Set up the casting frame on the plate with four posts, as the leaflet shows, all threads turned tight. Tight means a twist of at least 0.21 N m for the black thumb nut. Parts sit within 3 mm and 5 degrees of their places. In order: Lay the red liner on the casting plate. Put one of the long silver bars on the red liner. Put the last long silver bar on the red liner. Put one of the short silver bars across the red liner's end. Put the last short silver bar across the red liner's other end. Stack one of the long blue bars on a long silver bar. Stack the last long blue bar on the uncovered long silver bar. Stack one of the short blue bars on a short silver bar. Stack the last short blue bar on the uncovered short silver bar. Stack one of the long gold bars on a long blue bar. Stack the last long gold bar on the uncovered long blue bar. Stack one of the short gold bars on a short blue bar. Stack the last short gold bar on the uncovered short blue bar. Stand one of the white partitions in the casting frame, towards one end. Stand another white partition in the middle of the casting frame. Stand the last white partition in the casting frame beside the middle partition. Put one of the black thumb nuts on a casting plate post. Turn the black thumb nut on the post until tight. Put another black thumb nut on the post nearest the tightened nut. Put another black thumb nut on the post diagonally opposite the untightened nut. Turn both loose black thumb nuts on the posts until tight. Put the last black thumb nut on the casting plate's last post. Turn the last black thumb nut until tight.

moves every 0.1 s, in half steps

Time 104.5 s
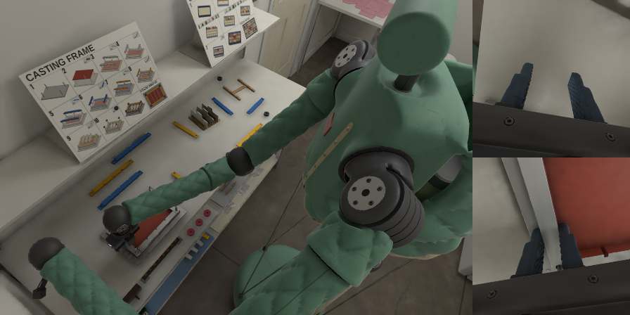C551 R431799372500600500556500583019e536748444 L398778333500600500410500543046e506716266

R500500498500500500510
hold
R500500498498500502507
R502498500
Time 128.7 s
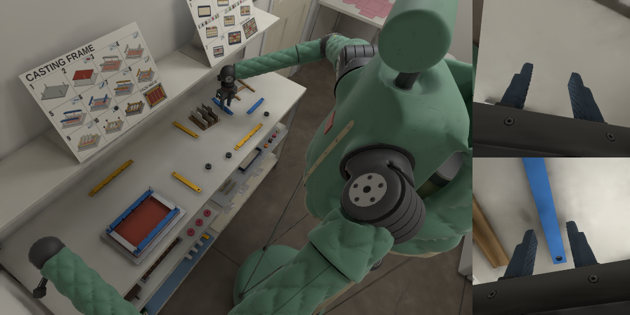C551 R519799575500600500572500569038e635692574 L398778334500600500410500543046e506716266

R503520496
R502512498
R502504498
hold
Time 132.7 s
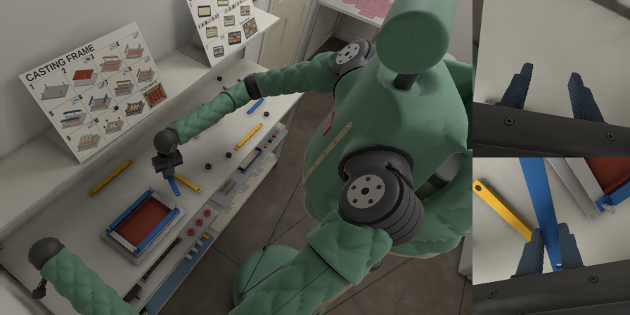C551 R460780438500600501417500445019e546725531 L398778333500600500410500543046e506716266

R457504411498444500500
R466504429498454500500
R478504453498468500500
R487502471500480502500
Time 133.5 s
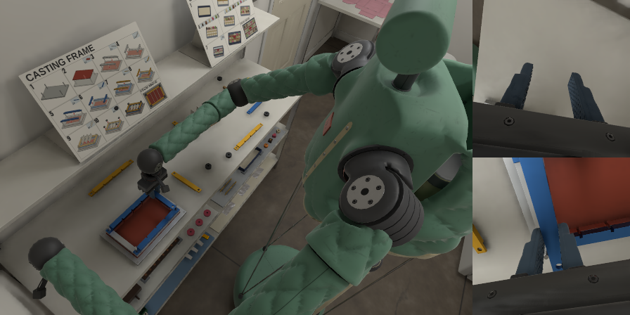C551 R450782420500600500444500417019e532724518 L398778333500600500410500543046e506716266

hold
hold
hold
R503496505
hold
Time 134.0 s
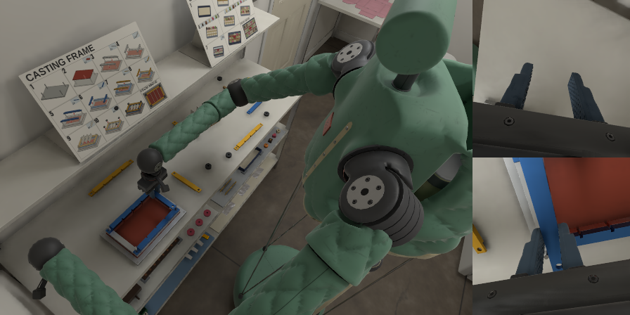C551 R450782420500600500444500417019e532724518 L398778333500600500410500543046e506716266

hold
R502498502
hold
hold
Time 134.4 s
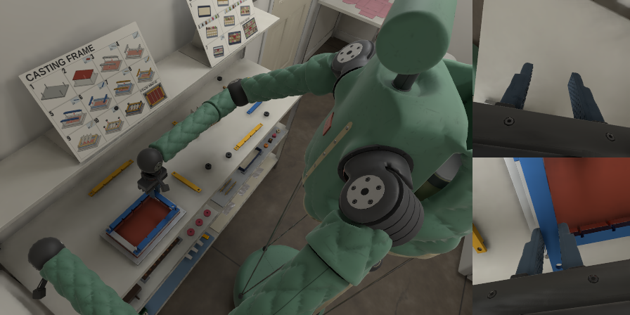C551 R450782420500600500444499417019e532724518 L398778333500600500410500543046e506716266

R507496507
R510498514
R511500518
R513500519500500498500
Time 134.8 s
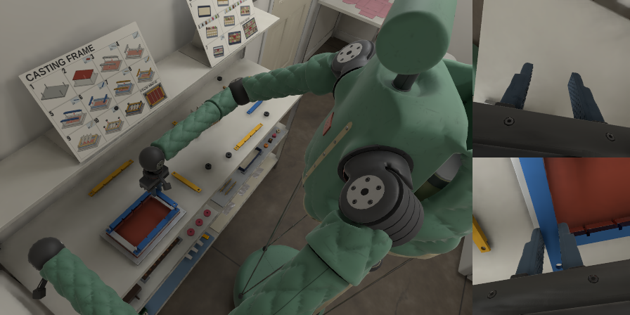C551 R452783423500600500444500417019e533724520 L398778333500600500410500543046e506716266

R510500514
R505500507
R504502503
R504504501
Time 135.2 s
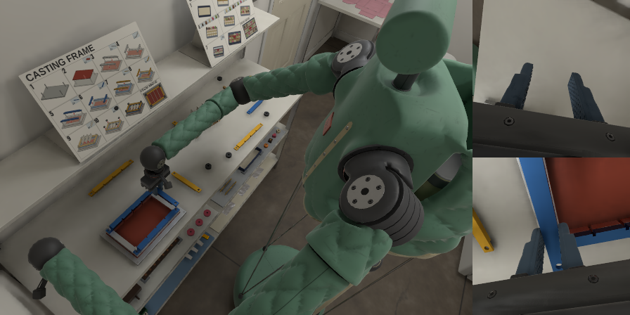C551 R453784424501600500444500417019e534723521 L398778333500600500410500543046e506716266

R504510501
R502516502
R502518502
R504520503
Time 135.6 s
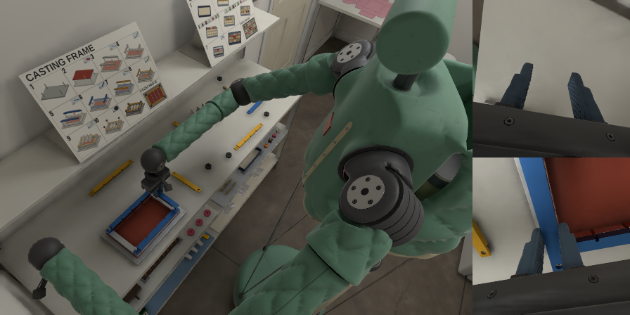C551 R453787424501600500444500417019e535725521 L398778333500600500410500543046e506716266

R504520503
R502518502
R502512500
R502508500
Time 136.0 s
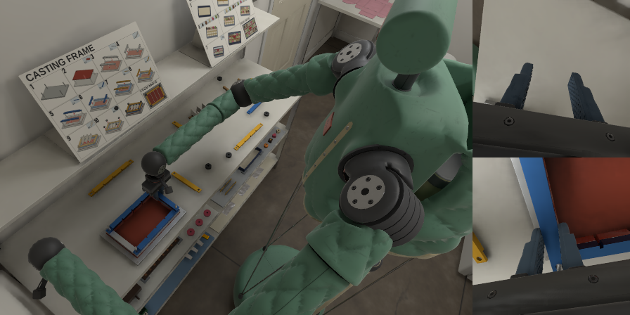C551 R453791424500600500444500417019e536726520 L398778333500600500410500543046e506716266

hold
R502498502
hold
hold
R504498503
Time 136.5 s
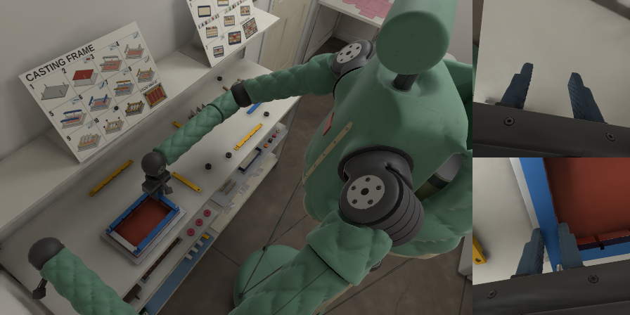C551 R453792424501600500444500417019e536726520 L398778333500600500410500543046e506716266

R504502503
R503508505
R505512505
R505510505
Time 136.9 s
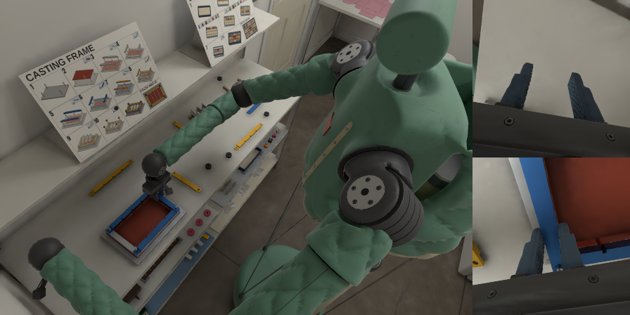C551 R453794424501600499444500417019e536726520 L398778333500600500410500543046e506716266

R505508505
R505508505
hold
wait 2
R501502506
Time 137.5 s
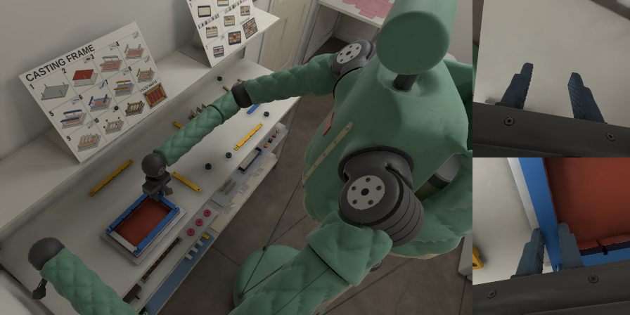C551 R453795424501600499444500417019e537727519 L398778333500600500410500543046e506716266

R501502508
hold
R501502506
R505502505
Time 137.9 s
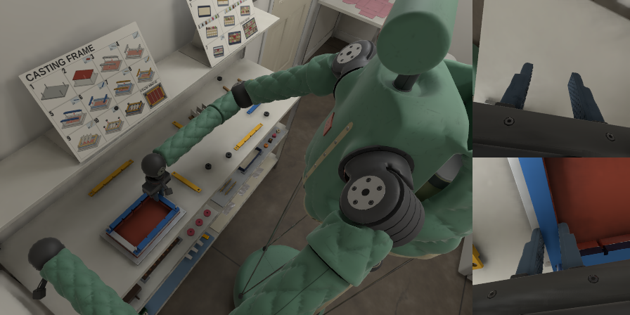C551 R453795424501600499444500417019e537727519 L398778333500600500410500543046e506716266

R508502501
R510502502
hold
R506502503
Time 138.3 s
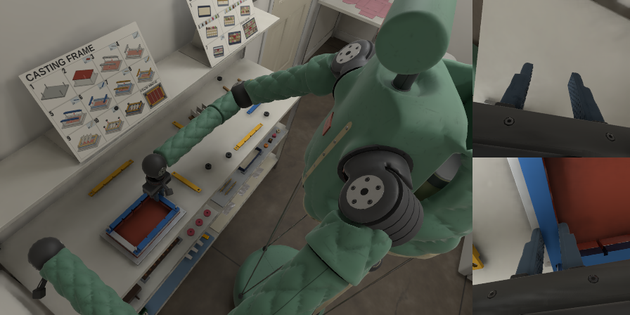C551 R453795424501600499444500417019e537727519 L398778333500600500410500543046e506716266

R502502502
hold
hold
hold
R501502504502500502510
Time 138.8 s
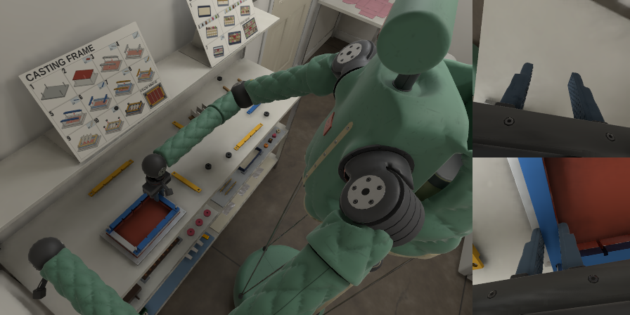C551 R453795424501600499444500417019e536727519 L398778333500600500410500543046e506716266

hold
R502502502502500500507
hold
R502490500
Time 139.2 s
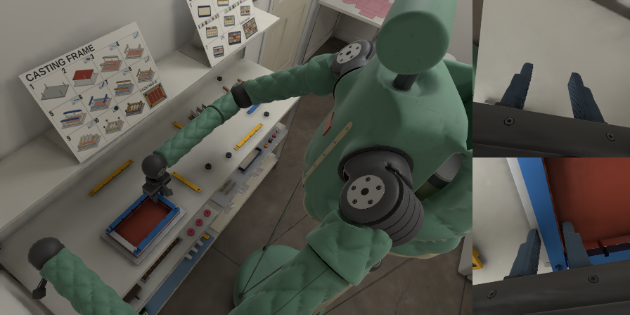C551 R453796424501600500444500417029e536727519 L398778333500600500410500543046e506716266

R504480503
R507468507500504502504
R510456514500510502500
R520452528500522500505
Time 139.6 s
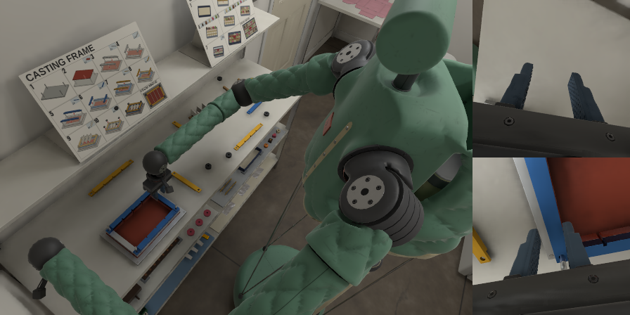C551 R454790426500600500441500419033e537725521 L398778333500600500410500543046e506716266

R531450544500536500500
R546460565498552500500
R557474581498568500500e573514547
R567488595500580500500e589518550
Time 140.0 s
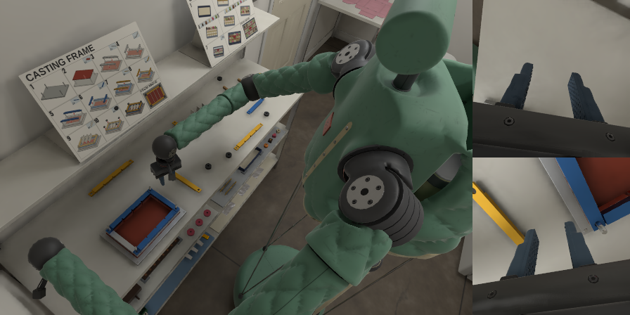C551 R462782439500600499415499447034e549726532 L398778333500600500410500543046e506716266

R570498599500584498500e595514549
R569504603500586498503
R568506599500586500500
R569508603500588500500
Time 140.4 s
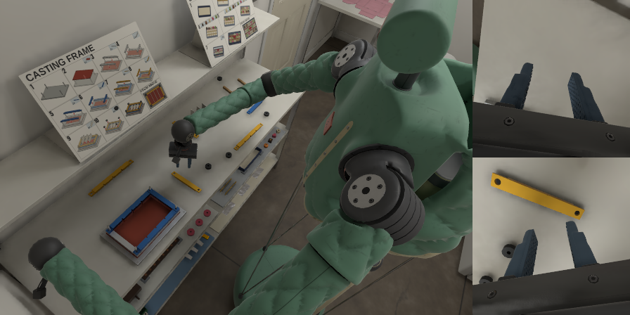C551 R477782460500600499400500508037e572727544 L398778333500600500410500543046e506716266

R570508601500586498500
R570508601500586498500
R570508601502588500500
R568508599502586500500
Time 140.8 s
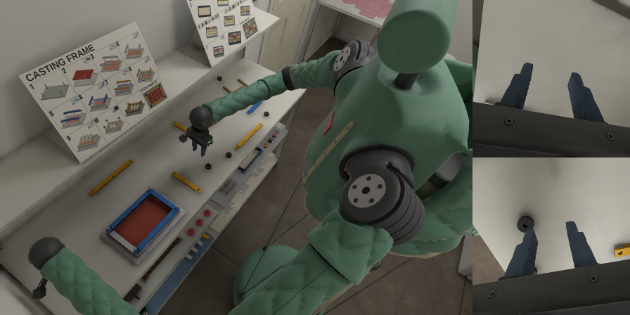C551 R490784479500600499421500561037e596724555 L398778333500600500410500543046e506716266

R568510597500586498503
R568508597500586498500e593476524
R566508597502584500500e590474520
R570508599502586500500
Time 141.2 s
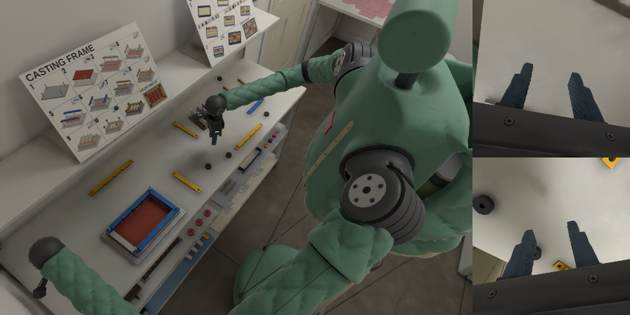C551 R504786501500600499474501597040e619717561 L398778334500600500410500543046e506716266

R568508597500586500500
R568508597500586500500
R566508597500584500500
R566508597502586498503e576478497
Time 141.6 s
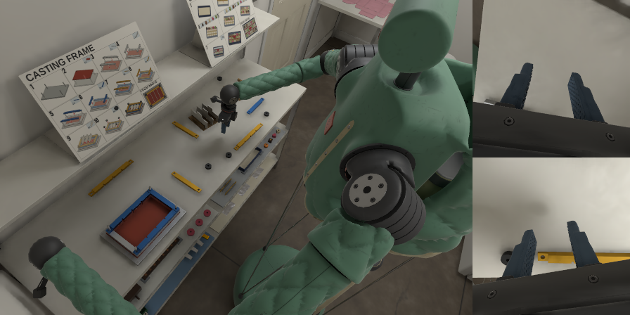C551 R521789526499600499546501589040e639706565 L398778334500600500410500543046e506716266

R569510595502586498500e576490485
R569510595502584500500e575498477
R568508597500586500500
R569510595500586500500
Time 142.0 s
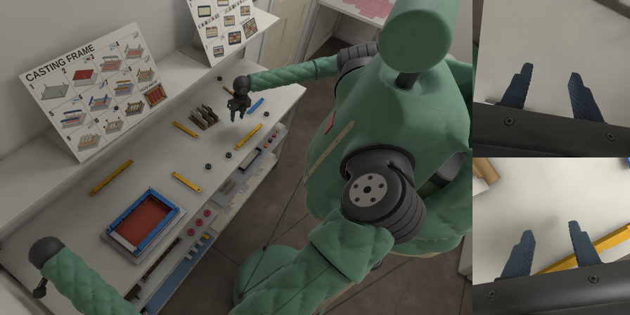C551 R534791545500600499587501550043e658703561 L398778334500600500410500543046e506716266

R567512595502584498500
R565514594502584498500
R563514592502584500503
R559514581502574500500
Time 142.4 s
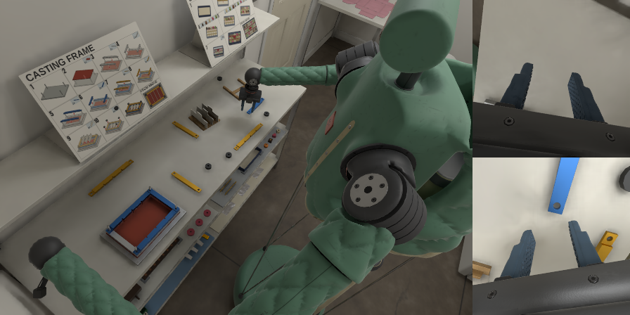C551 R550794569500600499598500480046e672710549 L398778334500600500410500543046e506716267

R549512567502562498500
R536510549500546498500e504524476
R523506530500530500500
R511502516502516500500
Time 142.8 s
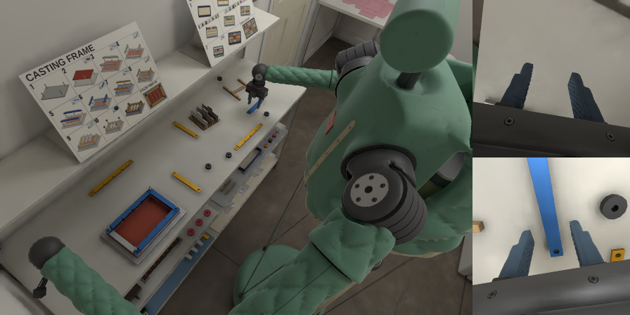C551 R558797581500600499584500446046e676715542 L398778334500600500410500543046e506716267

R505500505
hold
R501496496
R501496496500500500500
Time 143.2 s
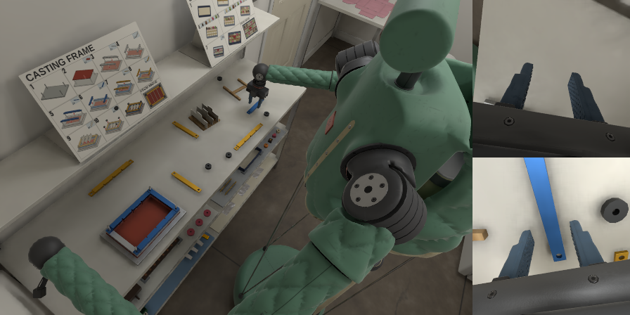C551 R559797582500600500583500444046e676716541 L398778334500600500410500543046e506716267

R501500496500500500495
R499504496
R499512496500500500492
R499520494
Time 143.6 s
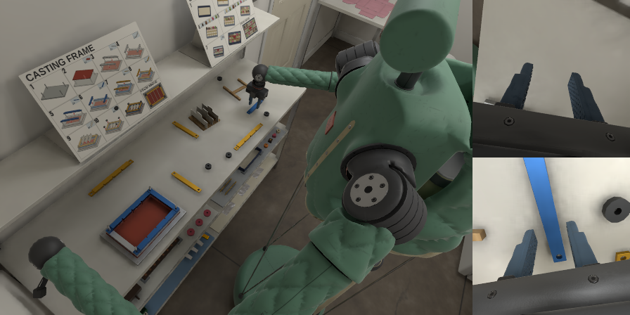C551 R559799582500600500583500444038e675717541 L398778334500600500410500543046e506716267

R501520496
R502514498
R502508498
hold
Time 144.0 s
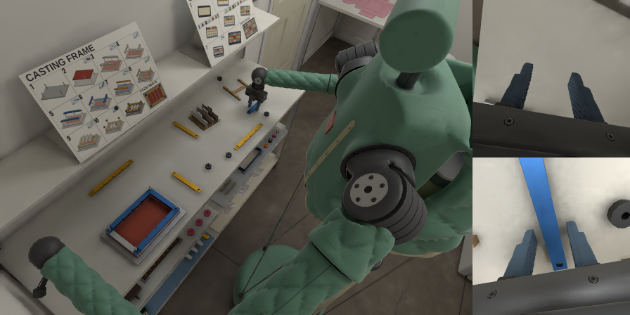C551 R558803581500600500583500444038e675718540 L398778334500600500410500543046e506716267

hold
R500496498502500500462
hold
R503496496500500500500
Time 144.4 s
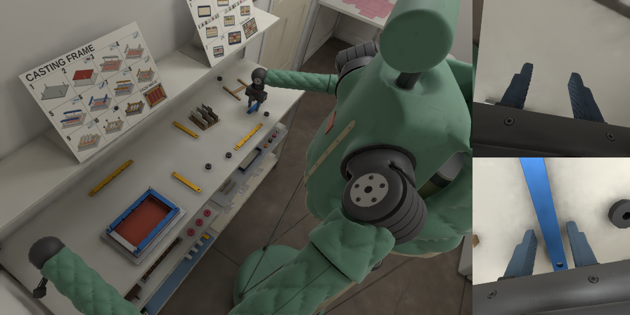C551 R558803581500600500583500444038e675719540 L398778334500600500410500543046e506716267

hold
hold
hold
hold
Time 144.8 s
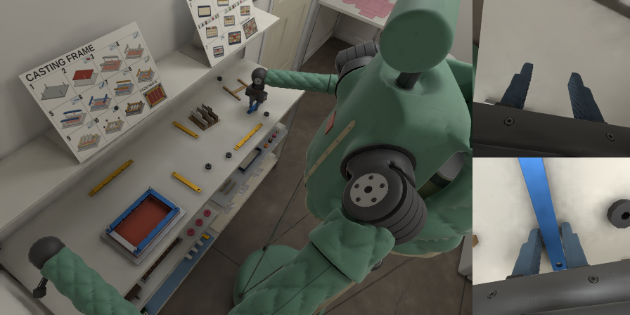C551 R559803581500600500583500444019e675718540 L398778334500600500410500543046e506716267

hold
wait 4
R501496496
R501496494
hold
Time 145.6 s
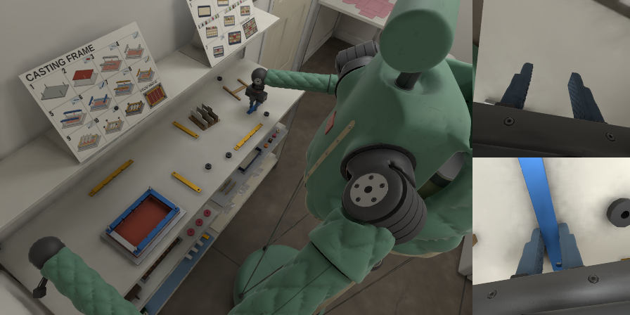C551 R558803581500600500583500444019e675719540 L398778334500600500410500543046e506716267

hold
hold
R502492498
R501486496
R494476487500494500500
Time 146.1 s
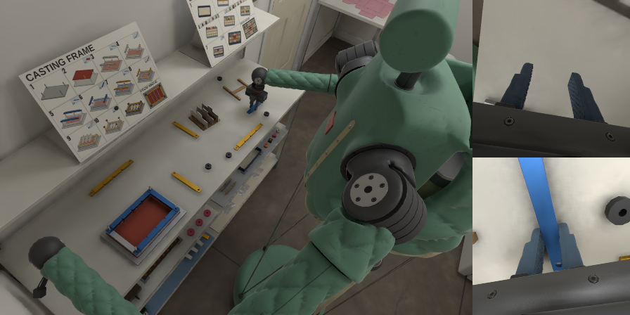C551 R558802580500600500583500444019e675718540 L398778334500600500410500543046e506716267

R488470476500486500500
R477464459502474500500e487480528
R462458441502462500500e479474537
R449458420502450500500e468474543
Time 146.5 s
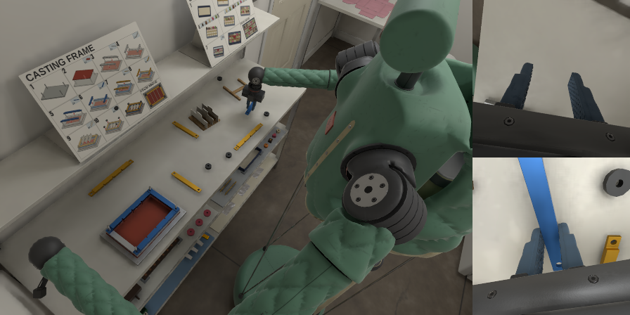C551 R551794570500600501594501465019e674714544 L398778334500600500410500543046e506716267

R440460404502440500500e455474549
R435462395502434500500e442476553
R432462391502430500500e428478554
R432466391500430500500e418486551
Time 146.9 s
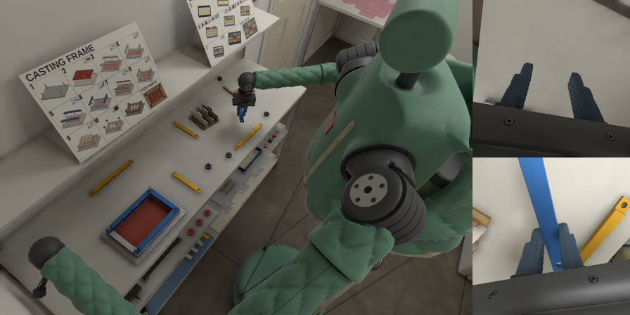C551 R539788551499600503600501507019e664708555 L398778334500600500410500543046e506716267

R430466388500430500500e407494545
R433472393500432500500
R435476397502434500500e405536508
R431480395502432500500e402556491
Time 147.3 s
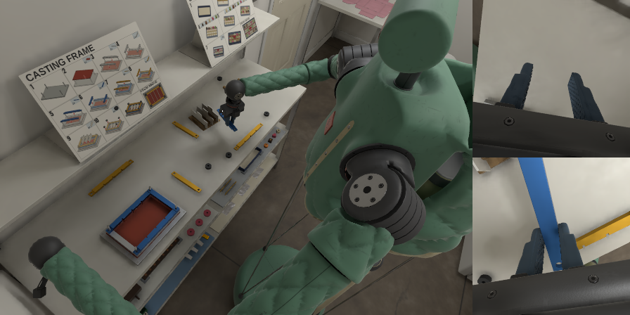C551 R524783528498600504583500556019e645709562 L398778334500600500410500543046e506716267

R431482393500432498500e397558484
R429486392500430498500
R429490392500430498500
R428492390500428498500
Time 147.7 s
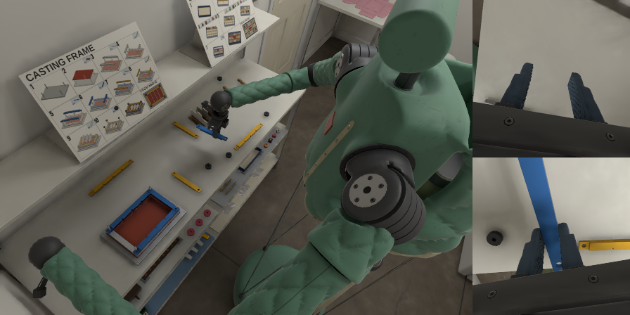C551 R508780505498600504543498590019e623720558 L398778334500600500410500543046e506716266

R428492390500430498500
R428492390500430498500
R430492390500430498500
R430494390498430498500
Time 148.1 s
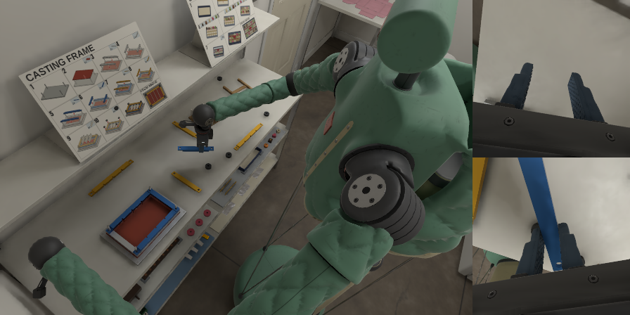C551 R490780478498600503484497599019e598730550 L398778334500600500410500543046e506716266

R428494388498428498500
R429496392500430498500
R426494390500428498500
R427494392498430498500
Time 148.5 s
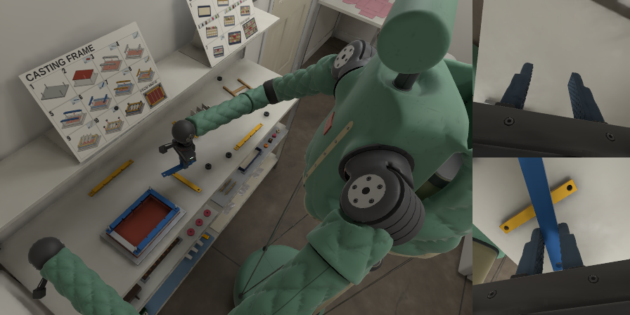C551 R473779454499600503435498576019e572734537 L398778333500600500410500543046e506716266

R429494394498430500500
R429496392498428500500
R430496390500428500500
R431496393500430500500
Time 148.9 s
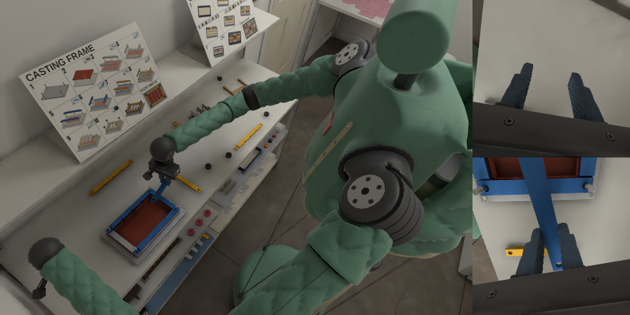C551 R459779433500600502407499538019e548732523 L398778333500600500410500543046e506716266

R429494392498428500500
R427494392498428500500
R427496392498428500500
R427498392498428500500
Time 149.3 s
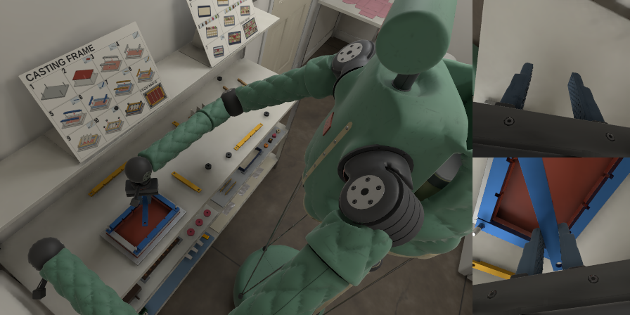C551 R441780406500600502402500478019e526726505 L398778333500600500410500543046e506716266

R429498394498430500500
R431500397498430500500
R432502399498432500500e431466382
R444504415498442500500e450478390
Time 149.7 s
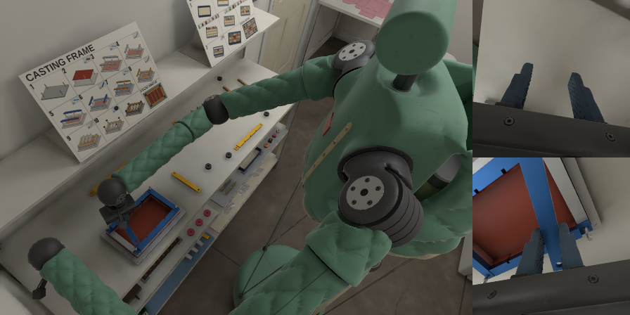C551 R427781386501600501422501437019e509718483 L398778333500600500410500543046e506716266

R455504429498452502500
R469502454498468502500
R482502473498478500500
R492500486
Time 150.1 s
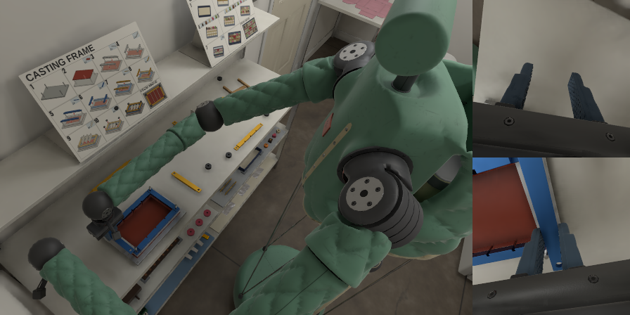C551 R419782374501600501443501418019e503715470 L398778333500600500410500543046e506716266

hold
R502496500500500502500
hold
hold
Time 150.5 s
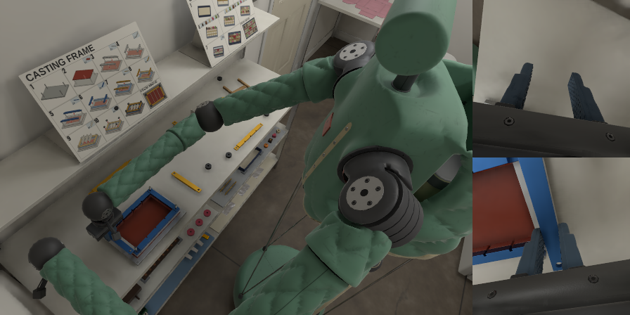C551 R419782374500600500444500417019e503715469 L398778333500600500410500543046e506716266

R505496507
R510496514
R513498520498500500500
R516498525
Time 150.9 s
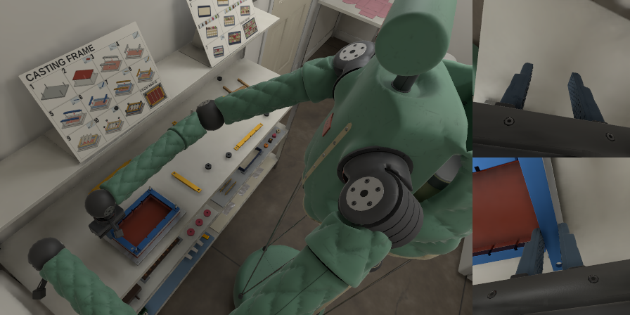C551 R421783377500600500444500417019e504715472 L398778333500600500410500543046e506716266

R513498520
R508498512
R503500505
R504504503
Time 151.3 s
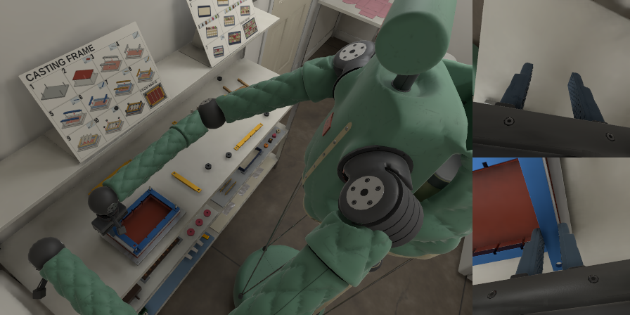C551 R422783378500600500444500417019e505716475 L398778333500600500410500543046e506716266

R504508501
R502512502
R502516502500498500500
R504520501
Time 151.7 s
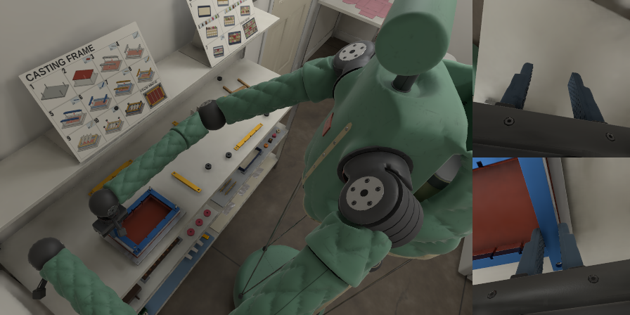C551 R422787379500600500444500417019e505717474 L398778333500600500410500543046e506716266

R504520501
R502518500
R502514500
R502508500
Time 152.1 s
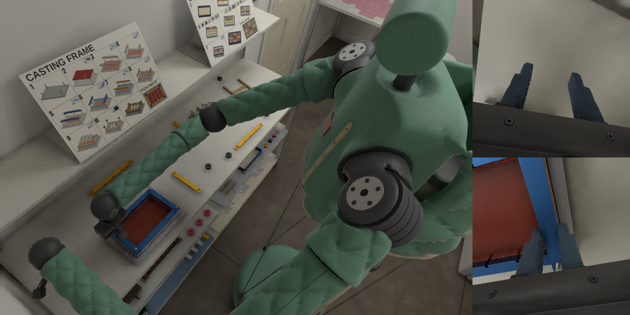C551 R422791379500600500444500417019e506718473 L398778333500600500410500543046e506716266

hold
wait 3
R502498500
R502500498
R502506498
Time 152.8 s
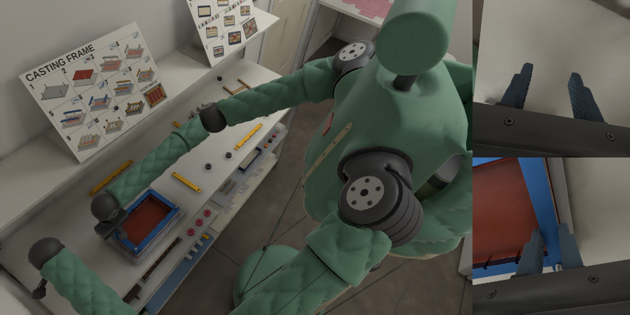C551 R422792379500600500444500417019e506719472 L398778333500600500410500543046e506716266

R500512498
R500512498
R500506498
R500504498
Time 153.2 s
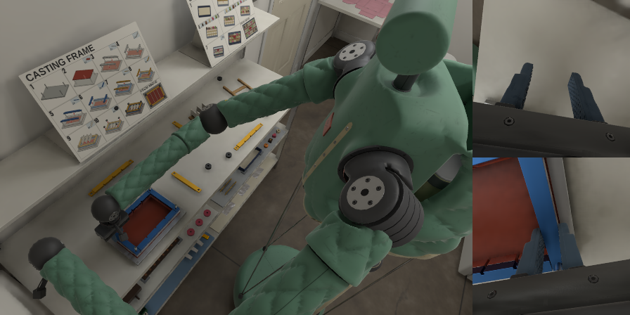C551 R422795379500600500444501417019e507719471 L398778333500600500410500543046e506716266

hold
hold
R500502498500500500510
hold
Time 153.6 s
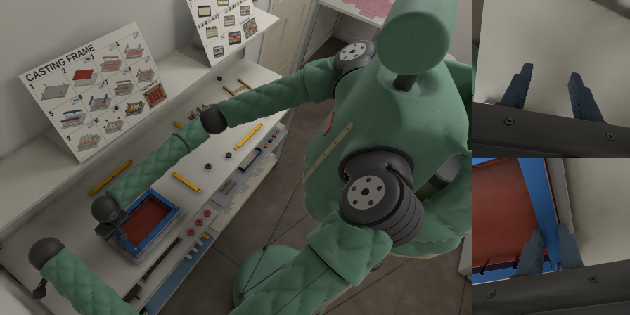C551 R422795379501600501444501417019e506719471 L398778333500600500410500543046e506716266

R500502498498500502507
hold
R504488503 L503494509
R504474503500500500505 L504492521502500502500
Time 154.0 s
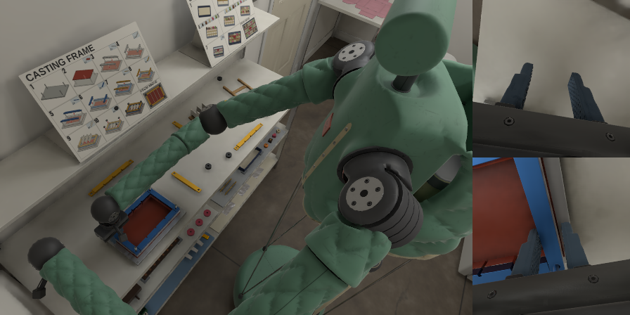C551 R421795378500600500444500417027e507720471 L398779333500600500409500543046e506716266

R509462508500500500507 L503492541503502505500
R515452517 L501494565503504507500
R524450535500504500500 L500492591505504509500
R537448555500506500500 L501492614506504511500
